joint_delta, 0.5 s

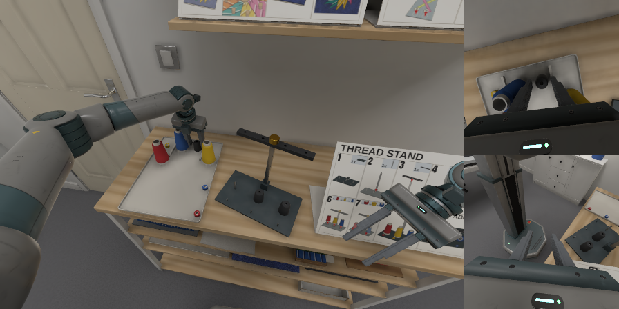R joints 96 80 -114 126 -47 65 -90, 332 -270 146, -35 69 -64, 89 45 0, 49. L joints 78 33 -87 74 74 -74 35, 767 234 38, 20 -3 -98, -15 -99 0, 51. Torso joints 739. Base. Head 6 45. Camera 136 7 626, 70 7 -71, 10 -99 0

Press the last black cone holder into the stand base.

L500500499501500500501449 B500500500
